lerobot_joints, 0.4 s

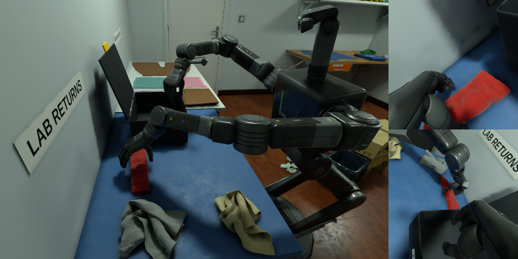R joints 133 53 -117 95 120 -53 -17, 545 -218 195, -1 0 -100, 64 77 0, 24, tips 15 20 124, 15 74 125, 6 44 74, -10 40 66, -21 39 60. L joints 100 1 -103 46 70 -57 55, 719 2 43, 0 1 -100, -100 0 0, 83, tips 15 3 125, 21 -96 125, 4 -96 125, -13 -97 122, -28 -97 106. Torso joints 188. Base. Camera 643 629 577, -19 -82 -53, -98 19 5
{"right_j1.pos": 132.9, "right_j2.pos": 53.0, "right_j3.pos": -117.4, "right_j4.pos": 95.1, "right_j5.pos": 119.8, "right_j6.pos": -53.4, "right_j7.pos": -16.7, "right_grip.pos": 25, "right_thumb_x.pos": 14.5, "right_thumb_y.pos": 19.9, "right_thumb_z.pos": 124.2, "right_index_x.pos": 15.0, "right_index_y.pos": 74.1, "right_index_z.pos": 125.2, "right_middle_x.pos": 6.2, "right_middle_y.pos": 44.1, "right_middle_z.pos": 73.9, "right_ring_x.pos": -9.7, "right_ring_y.pos": 39.8, "right_ring_z.pos": 66.1, "right_little_x.pos": -21.3, "right_little_y.pos": 39.1, "right_little_z.pos": 59.7, "left_j1.pos": 100.1, "left_j2.pos": 1.1, "left_j3.pos": -102.9, "left_j4.pos": 45.8, "left_j5.pos": 69.8, "left_j6.pos": -57.1, "left_j7.pos": 54.9, "left_grip.pos": 87, "left_thumb_x.pos": 14.9, "left_thumb_y.pos": 2.5, "left_thumb_z.pos": 124.5, "left_index_x.pos": 21.0, "left_index_y.pos": -95.9, "left_index_z.pos": 125.5, "left_middle_x.pos": 4.2, "left_middle_y.pos": -95.9, "left_middle_z.pos": 125.4, "left_ring_x.pos": -12.6, "left_ring_y.pos": -96.7, "left_ring_z.pos": 121.8, "left_little_x.pos": -28.1, "left_little_y.pos": -96.7, "left_little_z.pos": 106.3, "t1.pos": 187.6, "forward.pos": 0.0, "left.pos": 0.0, "turn_left.pos": 0.0}

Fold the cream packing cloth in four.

{"right_j1.pos": 132.9, "right_j2.pos": 53.0, "right_j3.pos": -117.4, "right_j4.pos": 95.1, "right_j5.pos": 119.8, "right_j6.pos": -53.4, "right_j7.pos": -16.7, "right_grip.pos": 25, "right_thumb_x.pos": 14.7, "right_thumb_y.pos": 19.7, "right_thumb_z.pos": 124.2, "right_index_x.pos": 14.9, "right_index_y.pos": 73.5, "right_index_z.pos": 125.2, "right_middle_x.pos": 6.2, "right_middle_y.pos": 44.1, "right_middle_z.pos": 73.6, "right_ring_x.pos": -9.7, "right_ring_y.pos": 39.8, "right_ring_z.pos": 66.1, "right_little_x.pos": -20.7, "right_little_y.pos": 39.3, "right_little_z.pos": 59.3, "left_j1.pos": 105.1, "left_j2.pos": 8.8, "left_j3.pos": -99.4, "left_j4.pos": 55.4, "left_j5.pos": 74.0, "left_j6.pos": -64.8, "left_j7.pos": 52.3, "left_grip.pos": 94, "left_thumb_x.pos": 14.9, "left_thumb_y.pos": 4.4, "left_thumb_z.pos": 124.5, "left_index_x.pos": 21.0, "left_index_y.pos": -99.7, "left_index_z.pos": 125.5, "left_middle_x.pos": 4.2, "left_middle_y.pos": -99.6, "left_middle_z.pos": 125.5, "left_ring_x.pos": -12.6, "left_ring_y.pos": -99.4, "left_ring_z.pos": 121.8, "left_little_x.pos": -28.1, "left_little_y.pos": -100.1, "left_little_z.pos": 105.1, "t1.pos": 187.6, "forward.pos": 0.0, "left.pos": 0.0, "turn_left.pos": 0.0}
